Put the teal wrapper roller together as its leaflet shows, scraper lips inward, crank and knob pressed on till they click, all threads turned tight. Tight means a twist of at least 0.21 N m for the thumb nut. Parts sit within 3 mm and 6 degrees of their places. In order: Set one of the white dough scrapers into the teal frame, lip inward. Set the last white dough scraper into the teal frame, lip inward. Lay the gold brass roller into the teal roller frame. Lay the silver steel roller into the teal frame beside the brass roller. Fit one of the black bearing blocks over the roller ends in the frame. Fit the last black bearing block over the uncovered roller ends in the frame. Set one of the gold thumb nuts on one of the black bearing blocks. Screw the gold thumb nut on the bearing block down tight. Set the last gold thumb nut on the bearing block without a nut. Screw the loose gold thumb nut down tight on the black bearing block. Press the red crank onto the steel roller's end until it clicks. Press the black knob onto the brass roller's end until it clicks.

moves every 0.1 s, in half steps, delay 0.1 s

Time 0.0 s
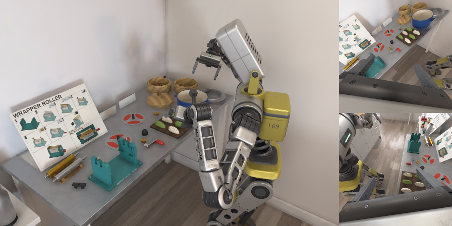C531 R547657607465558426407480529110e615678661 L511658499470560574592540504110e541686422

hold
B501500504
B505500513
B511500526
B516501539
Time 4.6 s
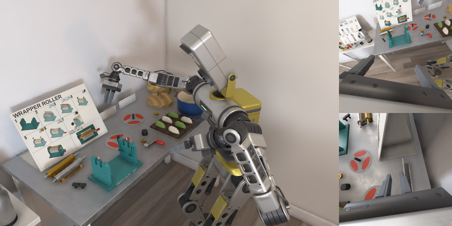C531 R406709625467580450418503558022e493677637 L513658450432560542571540558110e583686406

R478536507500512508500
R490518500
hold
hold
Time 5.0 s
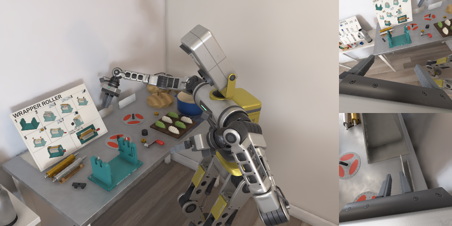C531 R403714626462579452421500562022e493679637 L513658449432560542571540558110e583686406

hold
hold
R499496514500502502500
R499494524500506502500
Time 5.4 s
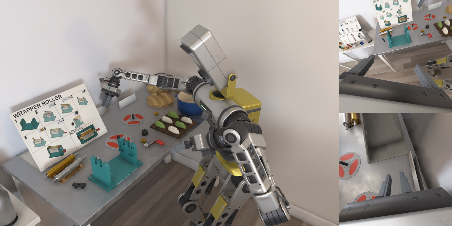C531 R403714627461579452422500562022e494679637 L513658449432560542571540558110e583686406

R499500522
R497508512500504500500
R498506504
hold
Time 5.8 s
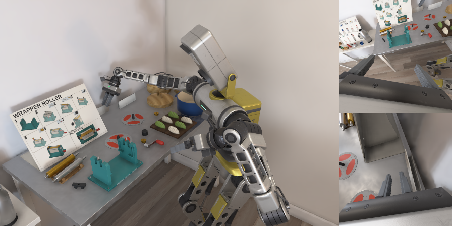C531 R402715630460578453424500565022e494678637 L513658450432560542571540558110e583686406

hold
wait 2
R488500503498508502504
R476498505496518504500
R466498506494526506500
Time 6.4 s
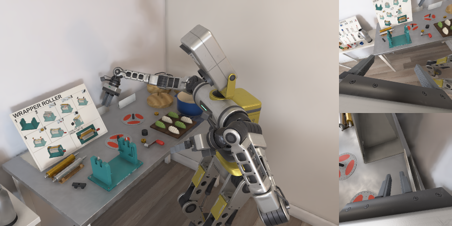C531 R401714631457578454427500568026e494679637 L513658450432560542571540558110e583686406

R462496506494530508500
R464498506494530510500
R472500507494526508500
R480502503496520506500
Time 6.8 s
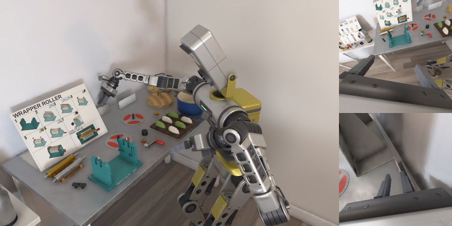C531 R393714633443573461443499582026e494680637 L513658450432560542571540558110e583686406

R486506501498514504500
R492506502498506502500
R498502500
hold
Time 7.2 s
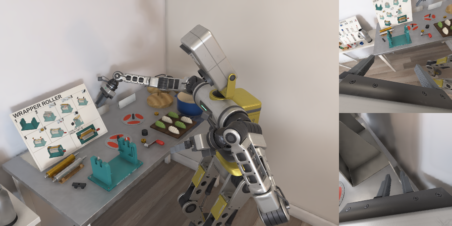C531 R390715633439571465450500587026e494681637 L513658450432560542571540558110e583686406

hold
hold
R492520498500498500500
R484538493500496500500
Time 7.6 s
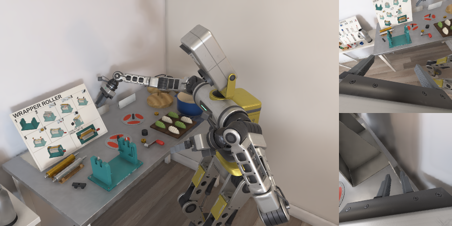C531 R390716633439570464450500586026e494682636 L513658450432560542571540558110e583686406

R482542489500496500500
R484536489
R488530491
R490524496
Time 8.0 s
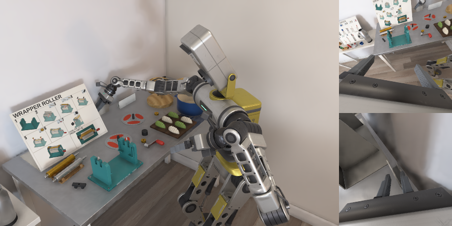C531 R386724631439570463448500585026e489685631 L513658450432560542571540558110e583686406

R494512498
hold
hold
R500500500500500500474
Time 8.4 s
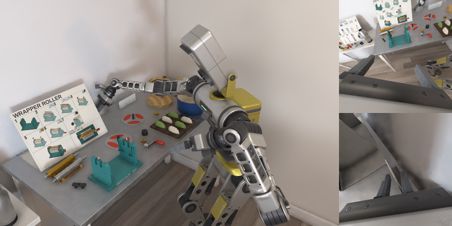C531 R386726630439570463448500585026e488685629 L513658450432560542571540558110e583686406

hold
hold
hold
hold
hold
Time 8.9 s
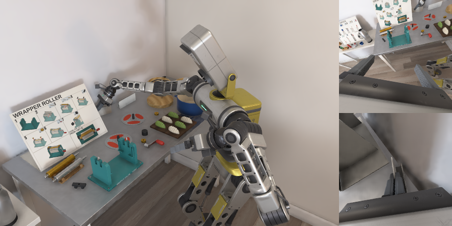C531 R386726630439570463448500585002e488685629 L513658450432560542571540558110e583686406

R508478498498494496500
R518454497496488492500
R537440490495482488500
R559440481493474484500
